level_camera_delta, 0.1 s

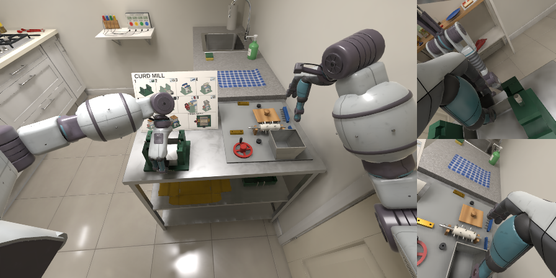R 317 381 510, 0 100 0, 16 0 99, 119, tips 21 -14 152, 30 130 154, 6 130 155. L -193 602 396, 0 100 0, -3 0 100, 27, tips 21 -33 153, 29 -80 154, 6 -80 154. Base. Camera 1546, 0 75 66, 100 0 0

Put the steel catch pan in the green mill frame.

R500500500 L500503501500500500485t504464487i500523492m500510496 B500500500
